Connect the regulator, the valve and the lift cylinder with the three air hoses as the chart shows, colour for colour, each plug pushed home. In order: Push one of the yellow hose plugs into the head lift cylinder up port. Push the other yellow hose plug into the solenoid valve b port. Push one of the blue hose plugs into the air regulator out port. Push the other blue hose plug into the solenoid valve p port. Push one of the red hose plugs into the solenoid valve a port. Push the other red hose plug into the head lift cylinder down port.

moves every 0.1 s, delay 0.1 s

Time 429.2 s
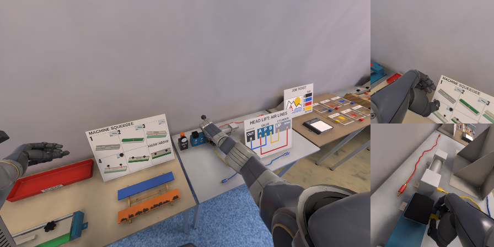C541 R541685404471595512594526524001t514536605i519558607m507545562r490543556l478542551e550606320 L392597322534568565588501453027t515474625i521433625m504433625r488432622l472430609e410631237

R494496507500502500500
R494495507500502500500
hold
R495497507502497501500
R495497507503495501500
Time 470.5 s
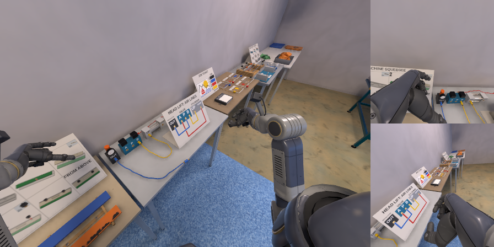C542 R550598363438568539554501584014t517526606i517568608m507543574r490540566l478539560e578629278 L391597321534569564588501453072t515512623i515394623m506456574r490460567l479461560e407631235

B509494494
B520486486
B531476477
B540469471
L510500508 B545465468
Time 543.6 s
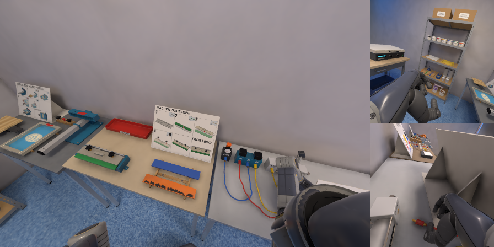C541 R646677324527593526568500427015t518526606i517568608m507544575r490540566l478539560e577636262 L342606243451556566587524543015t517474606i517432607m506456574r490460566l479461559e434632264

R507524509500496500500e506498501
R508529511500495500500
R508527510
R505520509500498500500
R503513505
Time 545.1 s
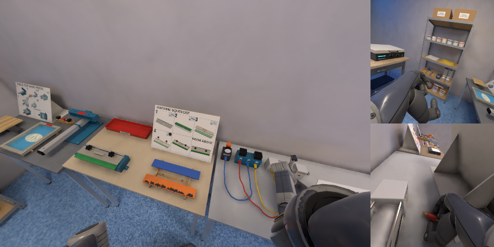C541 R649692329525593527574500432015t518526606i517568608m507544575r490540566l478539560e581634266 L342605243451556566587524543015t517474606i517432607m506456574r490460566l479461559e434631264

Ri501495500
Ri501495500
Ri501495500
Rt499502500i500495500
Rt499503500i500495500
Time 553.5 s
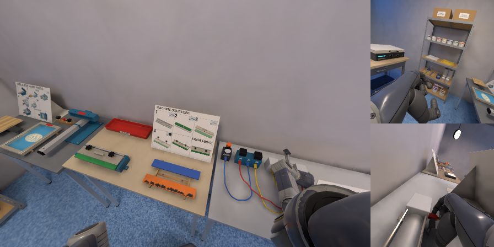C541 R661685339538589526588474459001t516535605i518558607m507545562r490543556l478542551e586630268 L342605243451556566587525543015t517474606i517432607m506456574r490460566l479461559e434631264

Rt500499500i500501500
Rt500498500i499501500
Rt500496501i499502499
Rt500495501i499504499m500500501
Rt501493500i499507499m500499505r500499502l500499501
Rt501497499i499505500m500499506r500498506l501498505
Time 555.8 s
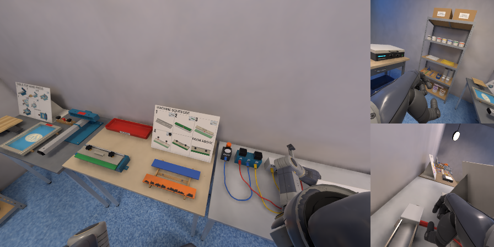C541 R658671336538589526588474459012t517527606i517566608m506543575r490540566l478539559e583633263 L342605243451556566587524544015t517474606i517432607m506456574r490460566l479461559e434631264

R501502501
hold
R500501502t500495501i499505500
R496495503501498500500t499487503i498513502
R490487504502495500500t497485508i498514507
R481477506503490500500i499512507
R474467509503487501500e478510489
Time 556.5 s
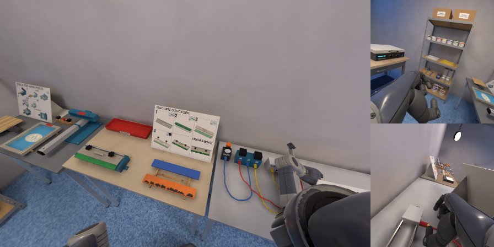C541 R656668337537588528589475462030t516516610i516578611m506543575r490540566l478539559e581634261 L342605243451556566587525543015t517474606i517432607m506456574r490460566l479461559e434631264

R470462509504486501500t500497502e473511494
R470460509504485501500e473509497
R470460509504484502500e480506499
R470460510504484502500
R469461510505484503500
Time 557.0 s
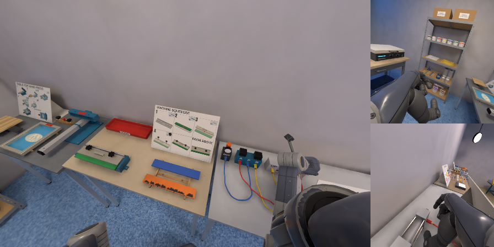C541 R639646342525586543597479485039t515510615i515584616m506543575r490540566l478539559e569639258 L342605243451556566587524544015t517474606i517432607m506456574r490460566l479461559e434631264

R468462510505484503500
R464467511504483503500
R459473513504482504500
R456478514504482504500e506498501
R454481514504482504500e508497501
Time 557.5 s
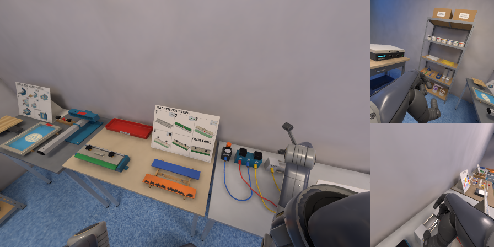C541 R619626347505583556598484514039t515510615i515584616m506543575r490540566l478539559e568639258 L342605243451556566587525544015t517474606i517432607m506456574r490460566l479461559e434631264

R454483514504482505500
R453483514503481506500
R453483515503481506500
R453483515503482506500
R453483515503482506500
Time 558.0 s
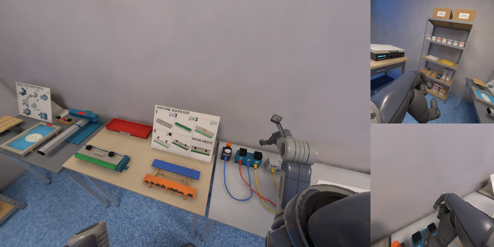C541 R592615355478578558588490546039t515510615i515584616m506543575r490540566l478539559e572637261 L342605243451556566587525543015t517474606i517432607m506456574r490460566l479461559e434632264

R454482514502481506500e524488518
R454482514502481506500e526486522
R454483515501482506500e522485526
R455484515501483506500e518484528
R460485513501485506500
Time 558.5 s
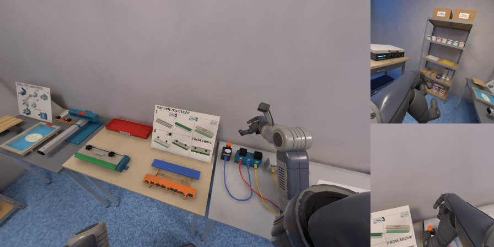C541 R564604361451572549568496573039t515510615i515584616m506543575r490540566l478539559e583632271 L342605243451556566587524543015t517474606i517432607m506456574r490460566l479461559e434631264

R470489510500489504500
R481494507500492503500
R492498504
hold
hold
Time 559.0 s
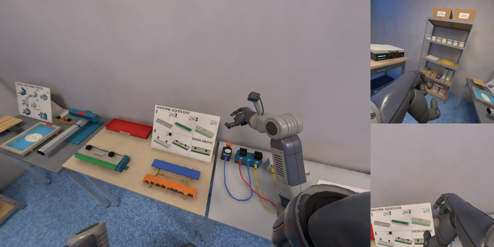C541 R549598365438568539554500584039t515510615i515584616m506543575r490540566l478539559e587627279 L342605243451556566587524543015t517474606i517432607m506456574r490460566l479461559e434631264

hold
hold
hold
hold
hold
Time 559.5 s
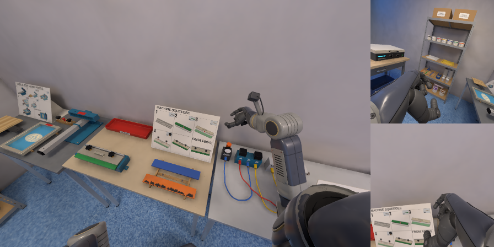C541 R549598365438568539554500584039t515510615i515584616m506543575r490540566l478539559e586627279 L342605243451556566587525543015t517474606i517432607m506456574r490460566l479461559e434631264

hold
hold
hold
hold
hold
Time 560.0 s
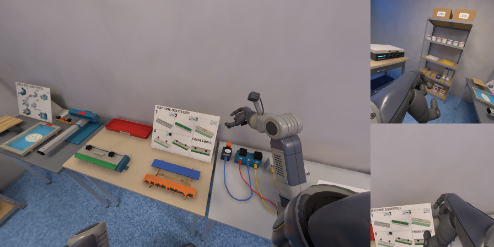C541 R549598365438568539554500584039t515510615i515584616m506543575r490540566l478539559e586627279 L342605243451556566587525543015t517474606i517432607m506456574r490460566l479461559e434631264

done
